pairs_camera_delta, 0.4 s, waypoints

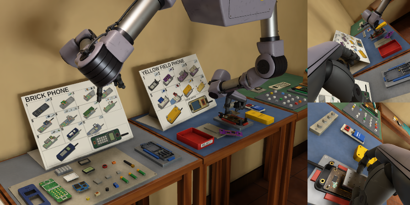R 386 51 1820, 3 93 36, 86 -20 46, 16, tips 15 24 109, 23 67 110, 5 44 65, -12 42 57, -28 39 52. L -163 -40 1423, 16 88 45, -64 45 -63, 96, tips 15 12 123, 26 -105 124, 5 -106 125, -16 -106 122, -40 -102 103. Base. Camera 767, -3 -93 -36

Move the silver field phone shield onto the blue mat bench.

R: position x=+45 y=-29 z=+69 rotation rx=+0.2 ry=-0.2 rz=+0.4 grip=-15 thumb thumb_x=+0 thumb_y=+3 thumb_z=-1 index index_x=+0 index_y=-5 index_z=-2 middle middle_x=+0 middle_y=+0 middle_z=+0 ring ring_x=+0 ring_y=-1 ring_z=+1 little little_x=+0 little_y=-1 little_z=+1 | L: position x=+0 y=+0 z=+0 thumb thumb_x=+0 thumb_y=+0 thumb_z=+0 middle middle_x=+0 middle_y=+0 middle_z=+0
